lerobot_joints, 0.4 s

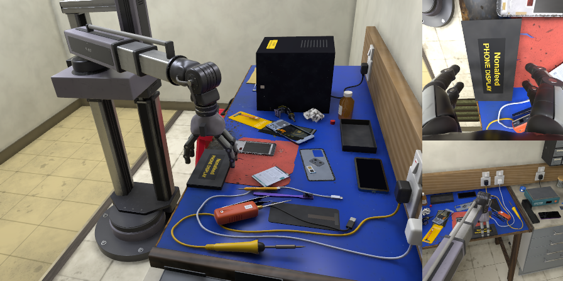R joints -58 95 132 0 -90 -32, 423 601 802, 0 0 -100, 0 100 0, 116, tips 18 -66 147, 18 66 146, -18 66 146, -18 -66 146. Torso joints 718. Camera 1207 865 1343, -82 -27 -50, -27 96 -8
{"j1.pos": -58.1, "j2.pos": 95.2, "j3.pos": 132.3, "j4.pos": 0.2, "j5.pos": -90.1, "j6.pos": -31.8, "grip.pos": 92, "thumb_x.pos": 18.4, "thumb_y.pos": -66.2, "thumb_z.pos": 146.7, "index_x.pos": 18.4, "index_y.pos": 66.2, "index_z.pos": 146.4, "middle_x.pos": -18.4, "middle_y.pos": 66.2, "middle_z.pos": 146.4, "ring_x.pos": -18.4, "ring_y.pos": -66.2, "ring_z.pos": 146.4, "t1.pos": 718.3}

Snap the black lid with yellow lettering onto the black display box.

{"j1.pos": -58.1, "j2.pos": 95.2, "j3.pos": 132.2, "j4.pos": 0.1, "j5.pos": -90.1, "j6.pos": -31.8, "grip.pos": 93, "thumb_x.pos": 18.4, "thumb_y.pos": -66.7, "thumb_z.pos": 146.0, "index_x.pos": 18.4, "index_y.pos": 66.5, "index_z.pos": 146.3, "middle_x.pos": -18.4, "middle_y.pos": 66.5, "middle_z.pos": 146.3, "ring_x.pos": -18.4, "ring_y.pos": -66.6, "ring_z.pos": 146.3, "t1.pos": 691.2}
